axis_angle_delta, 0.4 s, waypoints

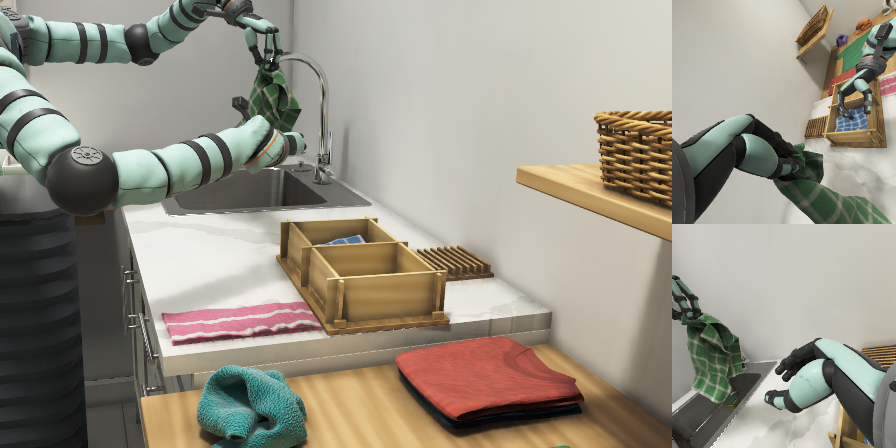R 517 -165 212, -8 94 -32, 99 10 4, 24, tips 13 21 105, 18 57 106, 3 58 105. L 544 6 351, 14 -14 -98, -69 69 -20, 0, tips 13 -30 106, 20 -41 105, 4 -43 107. Base. Camera 167 -1450 443, 33 90 -27, 94 -34 3

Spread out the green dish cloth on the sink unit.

right position: 0.2 0.7 -2.6; rotation: 0.97 0.24 0.08 12.4; gripper: 2.4; thumb: 0.0 0.0 0.0; index: 0.0 0.1 0.0; middle: 0.0 0.0 0.0
left position: -1.4 -0.5 -0.5; rotation: -0.97 0.22 -0.13 0.5; thumb: 0.1 -1.7 -0.6; index: -0.3 0.9 -0.4; middle: 0.0 0.8 -0.4
base: 0.0 0.0 0.0
